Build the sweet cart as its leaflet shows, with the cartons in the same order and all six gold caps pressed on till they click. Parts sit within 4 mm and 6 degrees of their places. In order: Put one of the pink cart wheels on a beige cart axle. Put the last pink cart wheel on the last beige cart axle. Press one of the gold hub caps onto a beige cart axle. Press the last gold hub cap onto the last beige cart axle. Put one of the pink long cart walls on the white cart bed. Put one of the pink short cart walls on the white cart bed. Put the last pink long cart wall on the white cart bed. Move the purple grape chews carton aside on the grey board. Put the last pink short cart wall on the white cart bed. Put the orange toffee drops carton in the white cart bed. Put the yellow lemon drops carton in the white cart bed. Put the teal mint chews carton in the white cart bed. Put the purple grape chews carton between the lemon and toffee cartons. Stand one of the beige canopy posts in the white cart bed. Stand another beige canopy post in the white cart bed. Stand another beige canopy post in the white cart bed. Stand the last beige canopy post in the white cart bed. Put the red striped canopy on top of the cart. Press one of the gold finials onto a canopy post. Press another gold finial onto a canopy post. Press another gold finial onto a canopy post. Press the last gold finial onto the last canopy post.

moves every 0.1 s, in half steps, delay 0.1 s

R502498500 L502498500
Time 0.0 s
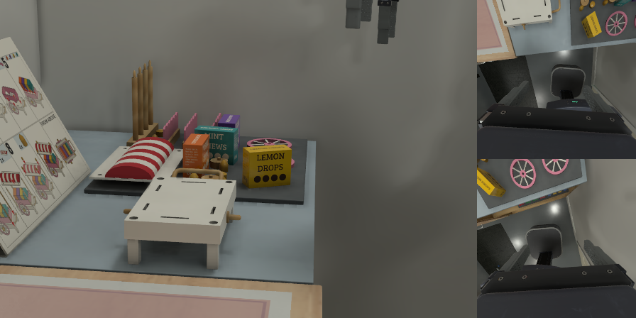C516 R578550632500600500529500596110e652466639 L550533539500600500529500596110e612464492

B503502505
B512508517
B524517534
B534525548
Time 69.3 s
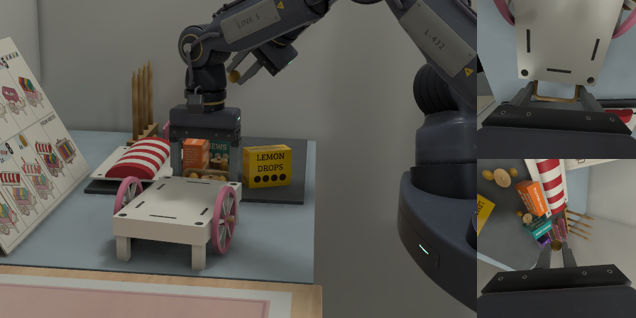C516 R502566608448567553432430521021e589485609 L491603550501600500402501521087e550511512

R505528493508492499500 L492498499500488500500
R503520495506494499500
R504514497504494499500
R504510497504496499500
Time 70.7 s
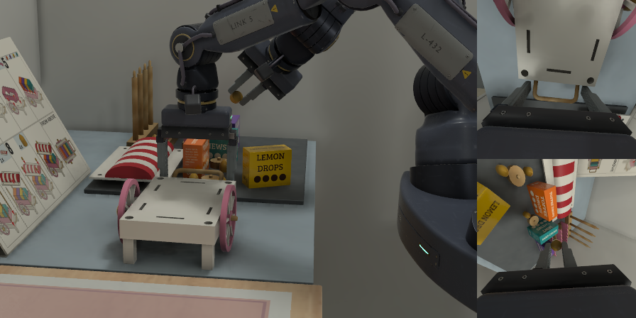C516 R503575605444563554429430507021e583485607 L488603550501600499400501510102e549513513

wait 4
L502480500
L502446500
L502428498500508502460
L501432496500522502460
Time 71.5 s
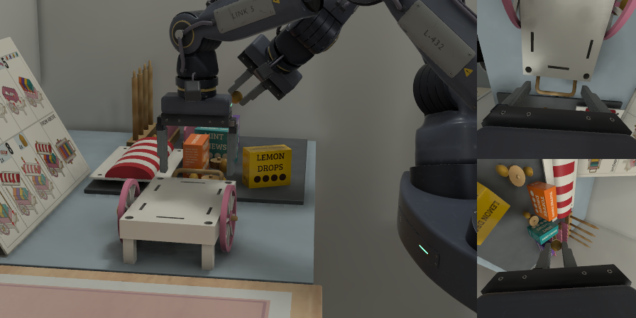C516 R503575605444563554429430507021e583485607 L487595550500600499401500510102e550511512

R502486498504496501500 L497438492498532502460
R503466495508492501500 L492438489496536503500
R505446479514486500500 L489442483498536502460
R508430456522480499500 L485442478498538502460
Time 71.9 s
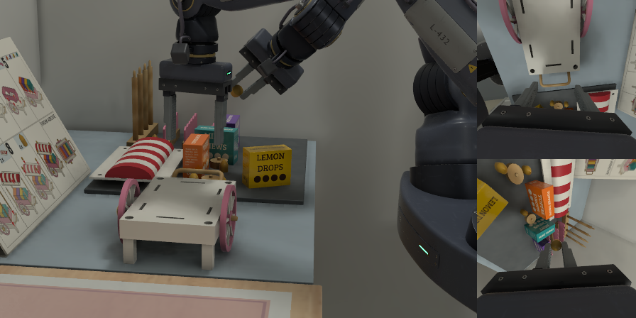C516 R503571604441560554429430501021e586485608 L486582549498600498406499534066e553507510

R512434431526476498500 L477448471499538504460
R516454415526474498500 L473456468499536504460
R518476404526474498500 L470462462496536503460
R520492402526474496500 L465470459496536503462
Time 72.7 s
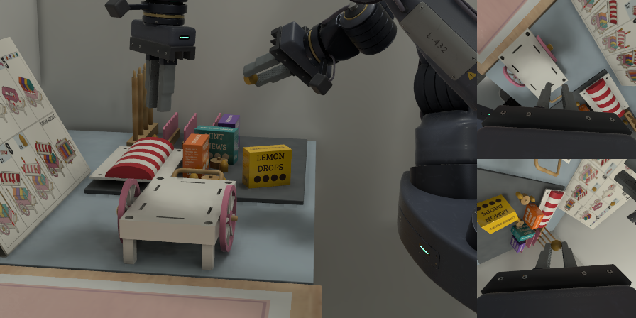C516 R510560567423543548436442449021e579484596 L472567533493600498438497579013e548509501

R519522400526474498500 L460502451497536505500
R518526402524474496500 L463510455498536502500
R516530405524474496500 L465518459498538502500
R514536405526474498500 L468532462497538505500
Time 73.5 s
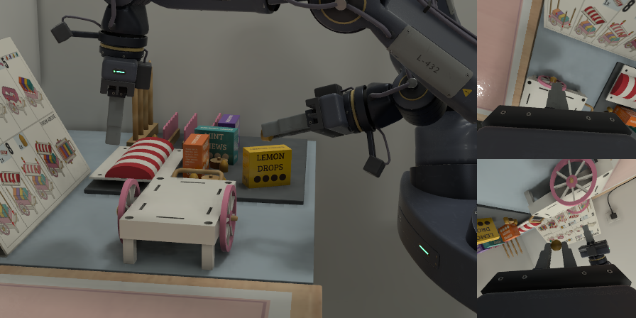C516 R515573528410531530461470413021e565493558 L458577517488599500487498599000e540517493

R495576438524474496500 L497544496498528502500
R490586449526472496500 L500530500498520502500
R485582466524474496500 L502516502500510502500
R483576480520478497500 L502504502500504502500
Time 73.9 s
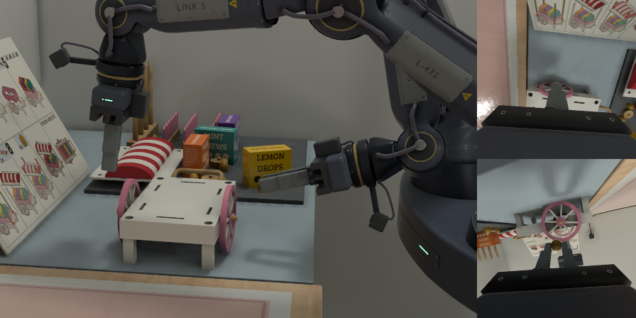C516 R514590513406528518479489403021e561505540 L457586516487599501508500600000e539519490

R485554492514484498500
R488522500
R490504503
hold
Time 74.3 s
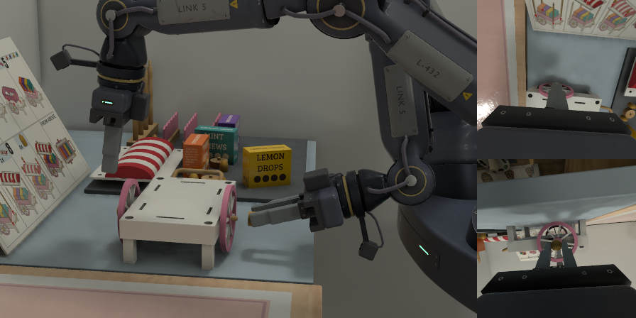C516 R510602511404528509490500400021e558513534 L457587516486599501510500600000e539518490

hold
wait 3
R501500504 L501500504
hold
hold
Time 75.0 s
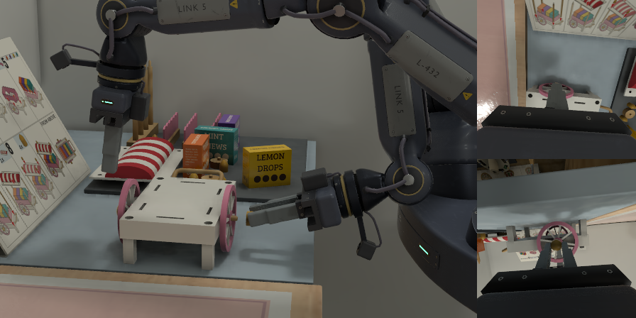C516 R510602511405528509490499400021e558513534 L457587516486599501510500600000e539519490

hold
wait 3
L500508502
L499520504
L499536504
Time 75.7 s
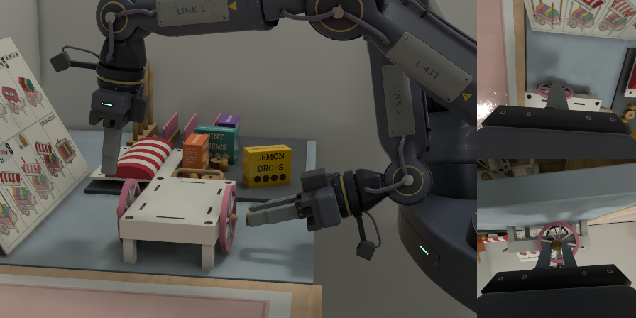C516 R510602511405528509490499400021e557513534 L457588516486599501510500600000e538519490

L500550502
L502554500
L502554500e487522494
L502542502
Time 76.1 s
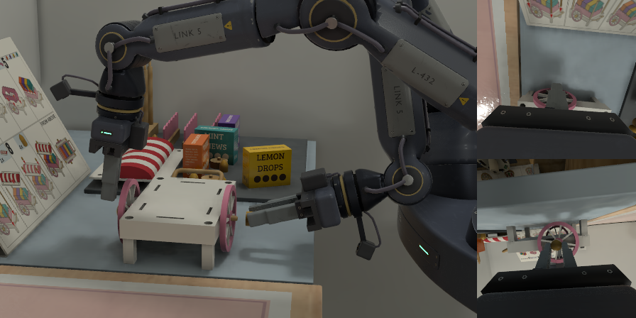C516 R509602511405528509490499400021e557513534 L456600516486599501510500600000e537522490

L502530502
hold
L502502500
hold
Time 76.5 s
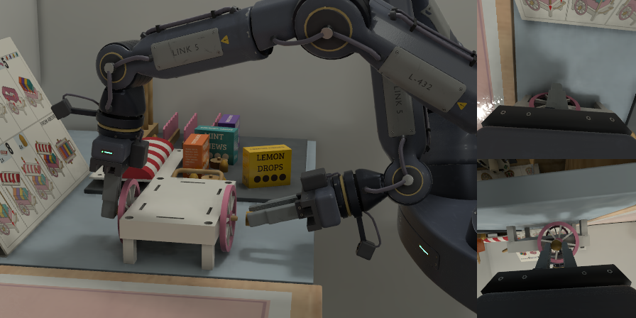C516 R510602511405528509490499400021e558513534 L456605517486599501510500600000e535525490

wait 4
R500498500
R496498499
R493498497
R493498497
R491498497
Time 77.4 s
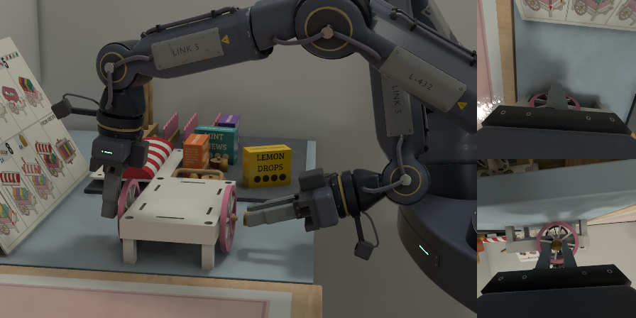C516 R509602511405528509490499401021e557513534 L456605517486599501510500600000e535525490

R490498500
R490498501
R492498503
R492498503
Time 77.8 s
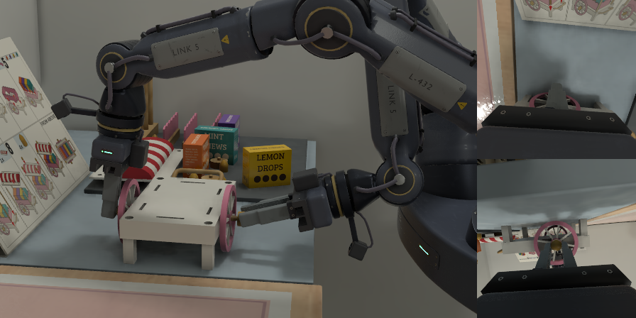C516 R506602510405528509490500400021e557513535 L456605517486599501510500600000e535525490

R490498503
R492498503
hold
hold
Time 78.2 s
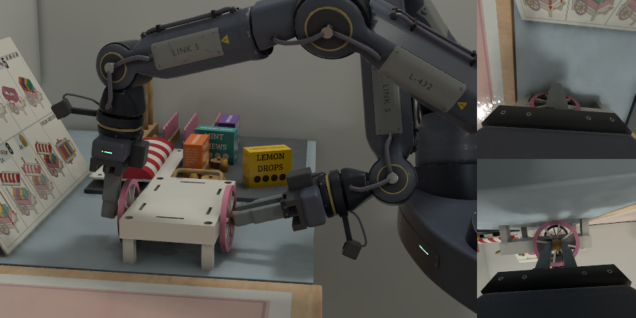C516 R504602511405528509490499400021e556513536 L456605517486599501510500600000e535525490

hold
R498498500
R494498501
R492500503
R488498504e487506508
R484498504
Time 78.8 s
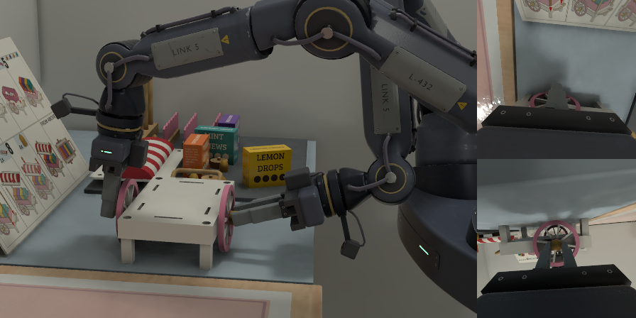C516 R504602511405528509490499400021e556513536 L456605517486599501510500600000e535525490

R482498505
R481498505
R479498505
R475498506
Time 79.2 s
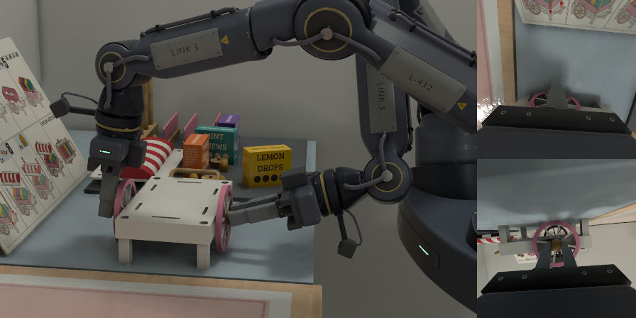C516 R502602511405529509490500400021e554513537 L455605517484599502510500600000e535525490

R473498508
R473498508
R473498508
R504498501500500502500 L504498501500500500500
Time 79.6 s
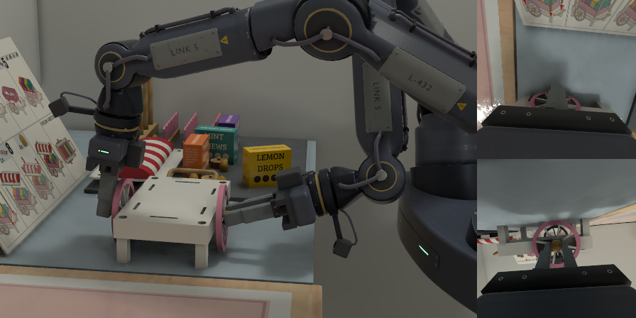C516 R501602511405529509490499400021e553513538 L454605516484599502510500600000e535525490

hold
hold
hold
hold
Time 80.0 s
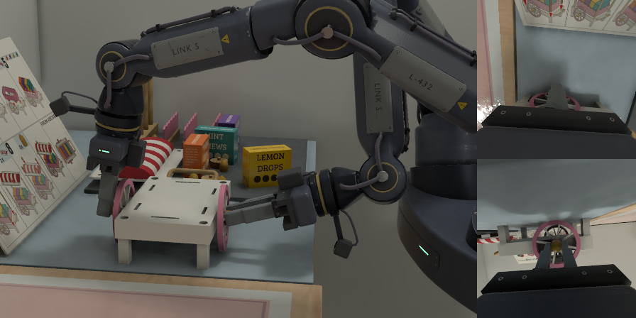C516 R501602511405529509490500400021e554513537 L454604517483599502510500600000e535525490

hold
R500498502500500502510
hold
hold
hold
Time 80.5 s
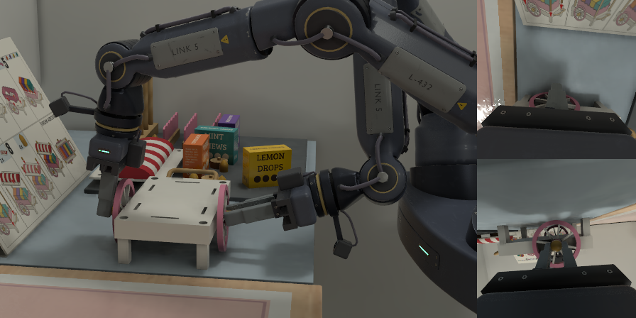C516 R501602511405528509490499400021e554514537 L454605517484599502510500600000e535525490

hold
hold
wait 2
R520484499 L502482500
R536468501498502500489 L500464502
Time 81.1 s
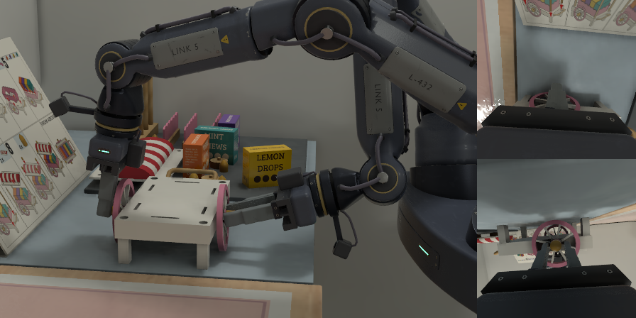C516 R501602511404528509490500400031e554514537 L454605517484599502510500600000e535525490

R539458516493508495500 L500446502
R528458540488516490500 L504440499500502500540
R513464571484522486500 L514430486500508502540
R500470595480524485500 L530424471503516506540
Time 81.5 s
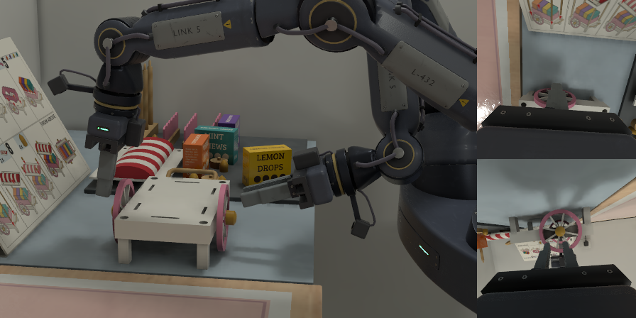C516 R508594515406532513485495401020e558506543 L454595516484599502510500599000e537522490

R491480602479524483500 L549434452505520505540
R485484605479526483500 L563444436505520505540
R482488606479528483500 L572454427503522508540
R483490604481526483500 L574462428503522508540
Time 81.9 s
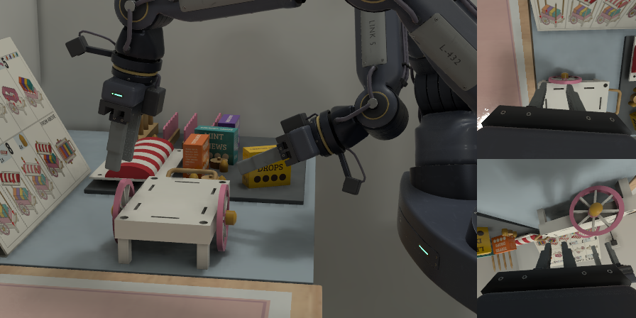C516 R506590533413544522468485406020e558496563 L462582508481598506521498598039e548507477

R481492604481526483500 L574468426505522505540
R479494602479526483500 L574474426505520505535
R479496602479526483500 L575476422503520506500
R481496602479526483500 L578476424503522506500
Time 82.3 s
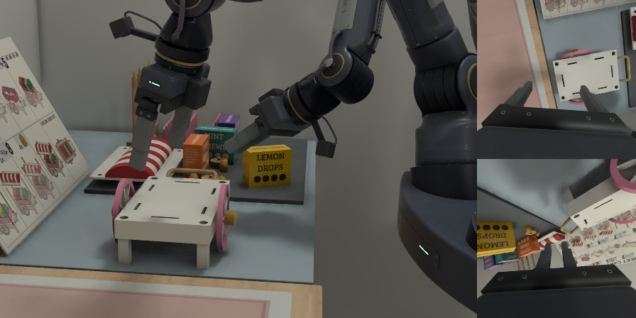C516 R501588559427561531446476420020e562490585 L479574490476596514539497592104e566496462

R479496602479526483500 L577478422505522505500
R477498601479526483500 L577482422505522505500
R476498599479524483500 L576484424503522506500
R477498601479524483500 L576484424503522506500
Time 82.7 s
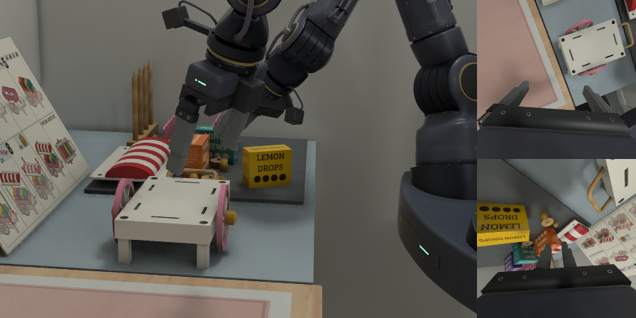C516 R496588581442575533428473436020e569488600 L496569473474594521554496584110e586490452

R479498600479526483500 L578484424505522505500
R478498596482526485500 L578486424505522505500
R478498596481526483500 L577486422503522506500
R478500596479524483500 L578488424503522506500
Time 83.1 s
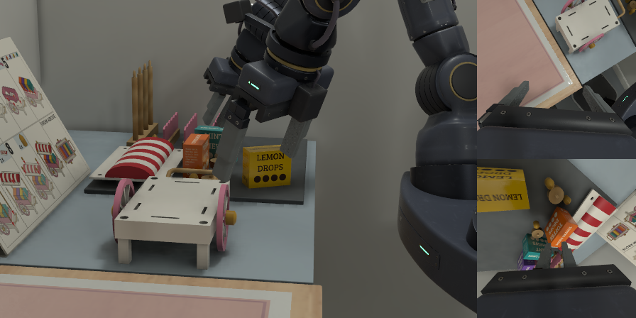C516 R491587602459586530414475455020e572489608 L512566456473592528567497574110e602487451

R478500596479524483500 L578490424505522507500
R478500598479526483500 L578494424505522507500
R478502596479526483500 L572500428503520506500
R478504594482524485500 L561508438503518504500
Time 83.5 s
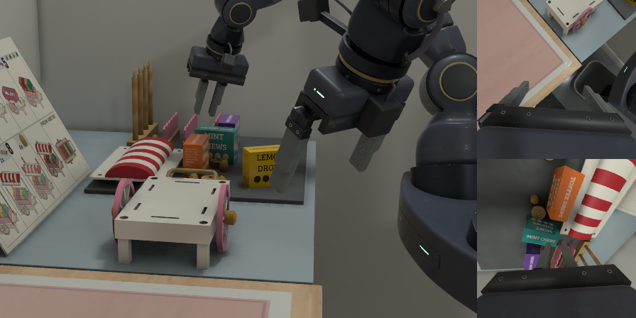C516 R486588624476595522405482477020e568493615 L529564439473590535578499562110e610486454

R476504595482524485500 L544514457503514504500
R478506594479526483500 L525518476500508502500
R481512586482524485500 L511510492
R481516574484520488500
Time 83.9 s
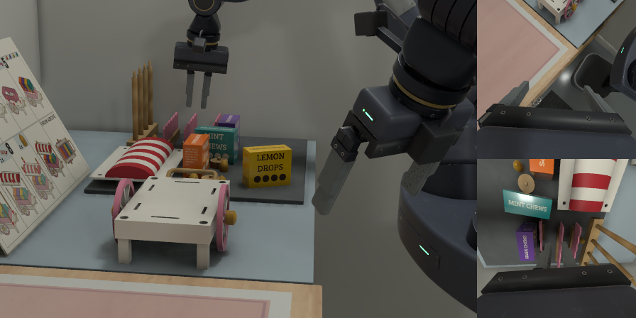C516 R481589644492599510400492497020e557504623 L538567430475588540584500554110e609486453

R487516550489514492500
R496516527493510495500
R500508510
R500502502 L502500500
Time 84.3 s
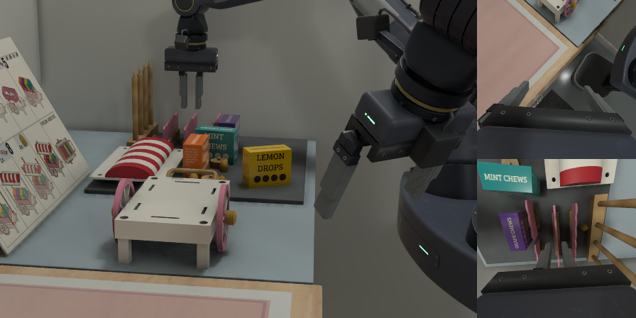C516 R478593655500600501400500509020e549515628 L539567430475589539584500554110e609486453

hold
hold
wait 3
L502500498
hold
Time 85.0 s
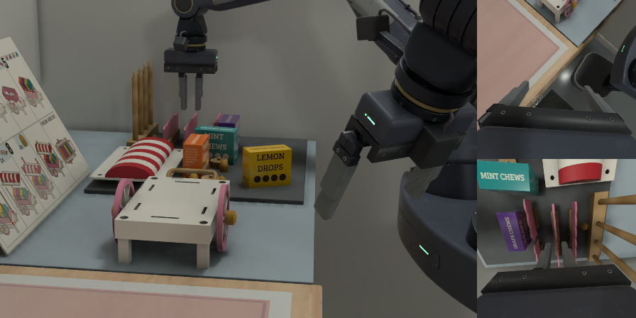C516 R478593656500600501400500510020e549515628 L539567430475589539584500554110e609486453

hold
hold
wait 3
R502518500
R502540500
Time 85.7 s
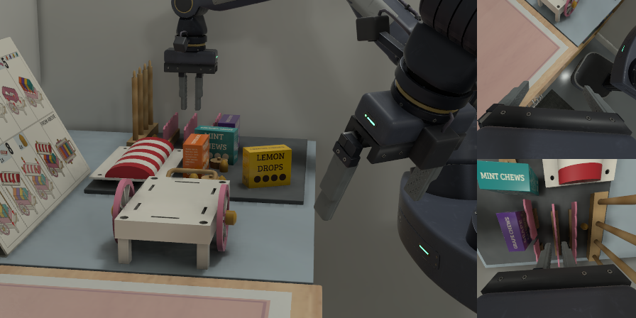C516 R477593656500600501400500510020e549515628 L539568429475589539584500554110e609486453

R502546500
R502538500
R502522500500500500500
hold
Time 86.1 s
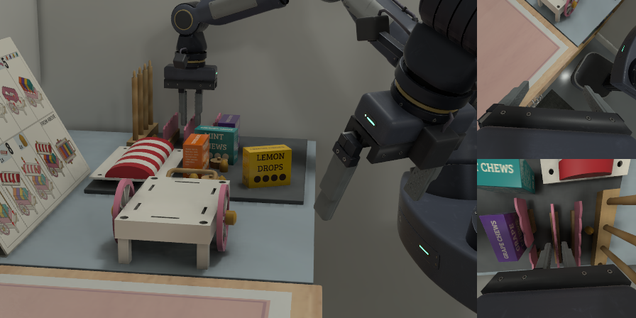C516 R478603656500600501400500510020e547518629 L539568429475589539584500554110e609486453

hold
R500496500500500500480
hold
hold
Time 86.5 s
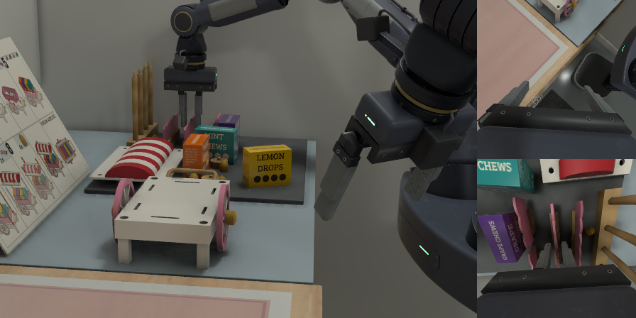C516 R477603656501600501400500510020e547519629 L539568429475589539584500554110e609486453

hold
hold
hold
hold
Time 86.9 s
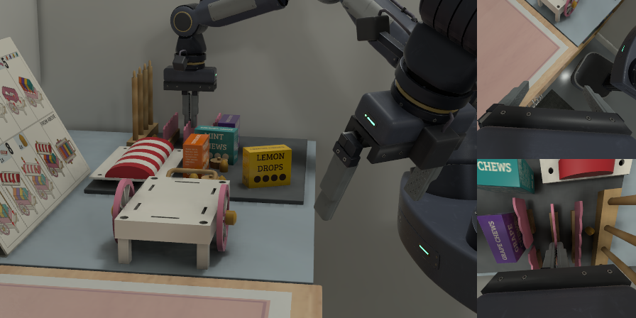C516 R477603656501600501400500510003e547519629 L539568429475589539584500554110e609486453

hold
R502470500
R501442496
R501438469
R499450441
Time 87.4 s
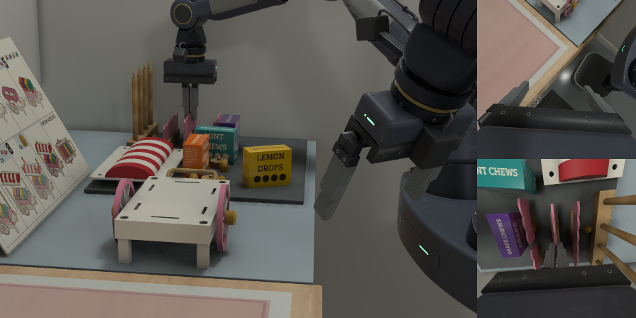C516 R477599656501600501400500510003e548517629 L539568429475589539584500554110e609486453

R497464413
R494470396
R495476387
R495480387
